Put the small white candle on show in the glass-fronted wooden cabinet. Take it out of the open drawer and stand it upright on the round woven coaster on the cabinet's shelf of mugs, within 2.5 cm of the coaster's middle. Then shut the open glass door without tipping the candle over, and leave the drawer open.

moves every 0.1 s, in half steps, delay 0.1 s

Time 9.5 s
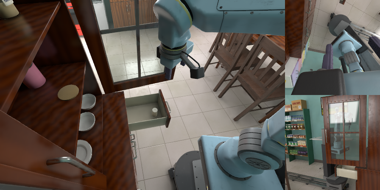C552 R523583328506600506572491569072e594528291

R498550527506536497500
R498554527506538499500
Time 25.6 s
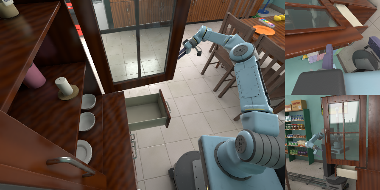C552 R555640439422548459522582553072e618602383

R448498475
R459500479
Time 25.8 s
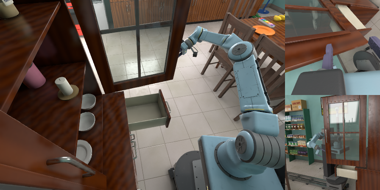C552 R551639437423548458522582554072e617601382

R476500487
Re506500497
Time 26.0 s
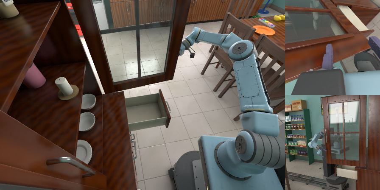C552 R547640435423548458522582554072e617599382

hold
hold
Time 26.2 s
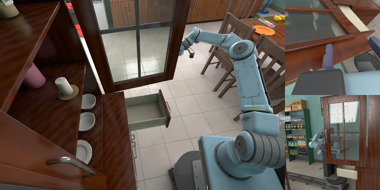C552 R546639434423548459522582554072e617599382

R506500483
R511500464500498500500
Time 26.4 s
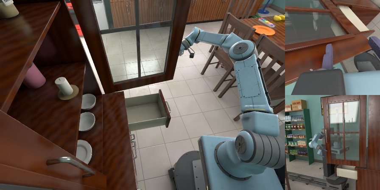C552 R546640434423548459522582554072e617599382

R515498449500494500500
R514500440500492500500
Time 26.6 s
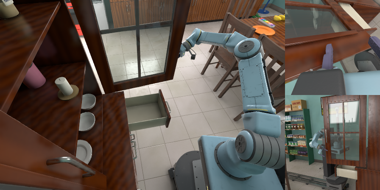C552 R548639428423548457521582554072e623594379

R516498425500488500500
R516498413500484500500
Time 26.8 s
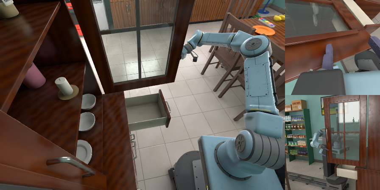C552 R549640422425548455519582555072e625591378

R515500403500480500500
R512500393500478500500
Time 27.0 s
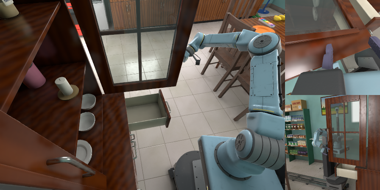C552 R551639412428548450515582556072e629587375

R507500388500478498500e528460468
R501500387500478498500
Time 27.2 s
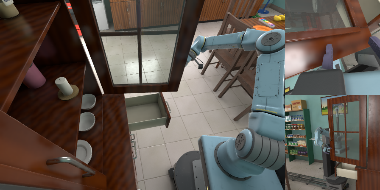C552 R552639400432548445511582557072e632582371

R497498387500480500500
R491498388500480500500
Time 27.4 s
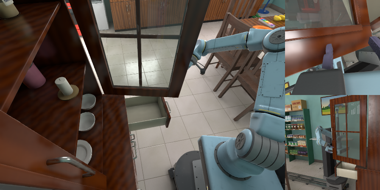C552 R552639385438548438506582558072e635576366

R483500389500478500500
R477500394500478500500
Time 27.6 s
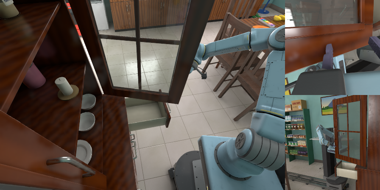C552 R551639375441548435502582558072e635573365

R471500393500480500500
R469498393500482500500
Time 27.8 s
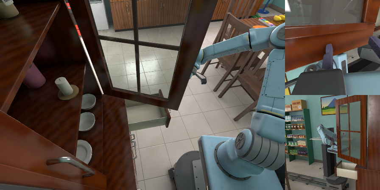C552 R548639363447548430497582558072e633570364

R462500398500486500500
R456500399500490500500
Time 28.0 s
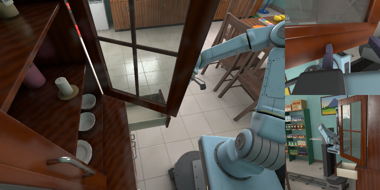C552 R544639352451548427494582557072e630568362

R452500404500494500500e462488501
R448498404e456490502
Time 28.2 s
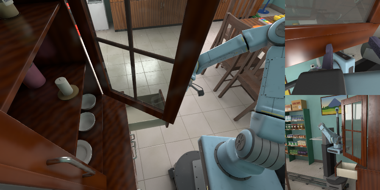C552 R539640341454548425492582557072e626566362

R443498409e448492503
R437500412e438496506
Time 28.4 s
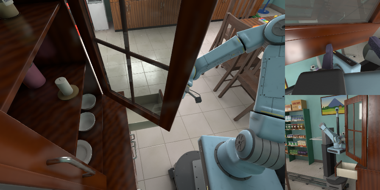C552 R533639330454548425491582557072e621565362

R432500414e433502509
R428500419500504500500e429508510
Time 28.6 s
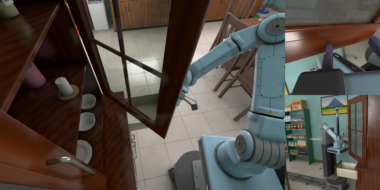C552 R526639320454548425491582557072e615564363

R425500422500510500500e427514512
R421500428500516500500e425520514
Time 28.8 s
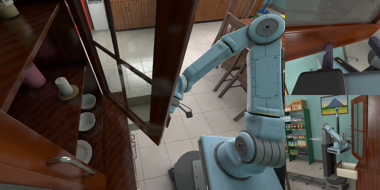C552 R517640311453548426492582557072e606565364

R418500433500518500500e424528517
R417500437500518500500e420540517
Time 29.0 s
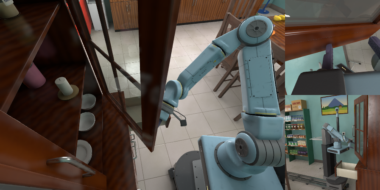C552 R509639303449548429496582558072e598567366

R418498445500518500500e422548519
R417498451500520500500
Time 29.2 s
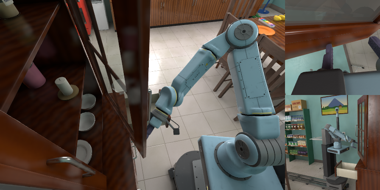C552 R500640296445548432499582558072e589571367

R419500457500518500500
R426500464500516500500
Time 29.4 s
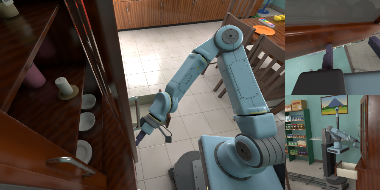C552 R491639291440548436504582558072e581576369

R431498469500516502500
R436498474500516500500
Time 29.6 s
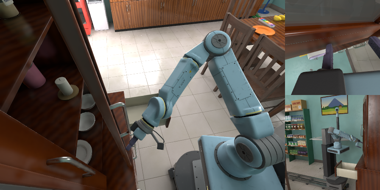C552 R483640287437548439507582557072e572582369

R440498478500514500500
R447500481500512500500
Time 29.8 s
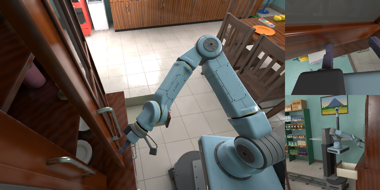C552 R475639283433548444511581557072e563587368

R452500486500510502500
R456500488500508502500
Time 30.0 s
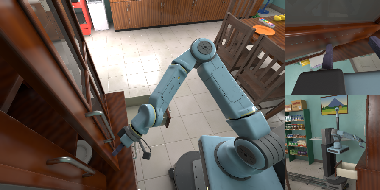C552 R470639282431548446512581557072e558589366

R462500489500508500500
R464500491500508500500e470514486
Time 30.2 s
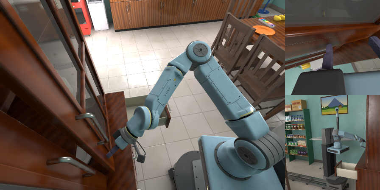C552 R465639280429548448514582556072e554590364

R466500490500506500500e474514489
R473500494500506500500
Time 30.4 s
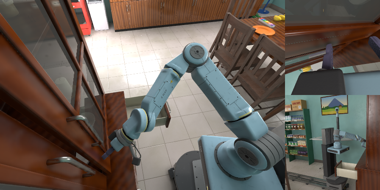C552 R463639280428548449515582556072e552591364

R485500496
hold
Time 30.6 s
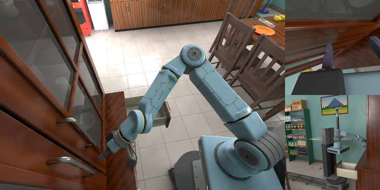C552 R460639279427548451516582556072e550592363

hold
R500500500
R502500502
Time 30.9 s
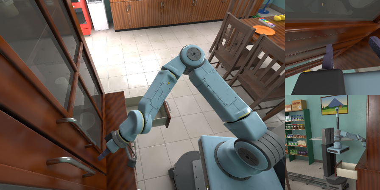C552 R460639279427548451516582556072e549592362

R514500514
R530500528
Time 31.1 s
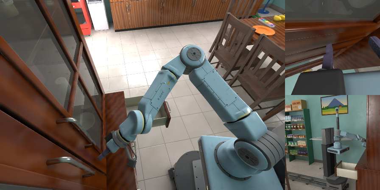C552 R460640279427548451516582556072e550592362

R546498542
R555500551
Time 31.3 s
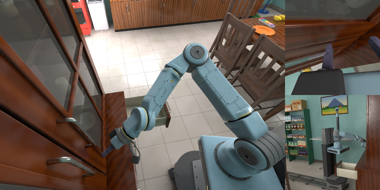C552 R464639283427548451516582556072e553591365

R558500557
R556500553
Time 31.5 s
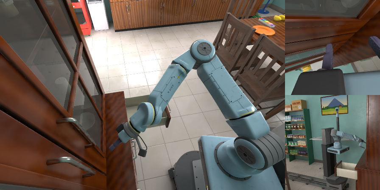C552 R471639289427548451516582556072e561590369

R544500540
R530500528e542496514
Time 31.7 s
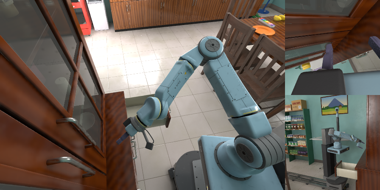C552 R477639295427548451516582556072e569588372

R516502516
hold
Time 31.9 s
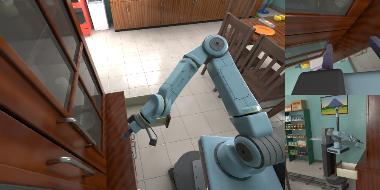C552 R479639298427548451516581556072e574588373

R500500500
hold
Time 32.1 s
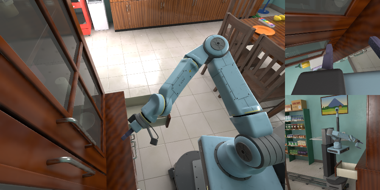C552 R480639298427548451516582556072e575588374

hold
hold
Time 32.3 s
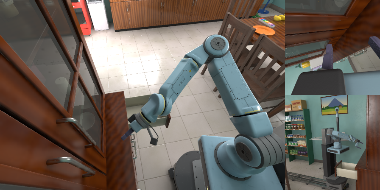C552 R480639298427548451516582556072e575588374

hold
hold
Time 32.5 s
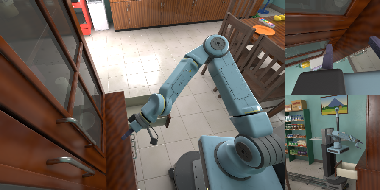C552 R480639298427548451516582556072e575588374

hold
hold
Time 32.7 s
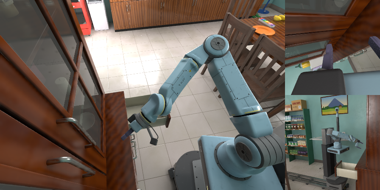C552 R480639298427548451516582556072e575588374

hold
hold
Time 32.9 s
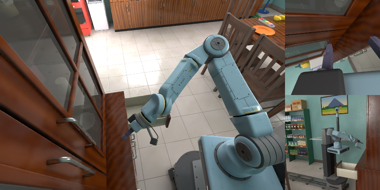C552 R480639298427548451516582556072e575588374

done
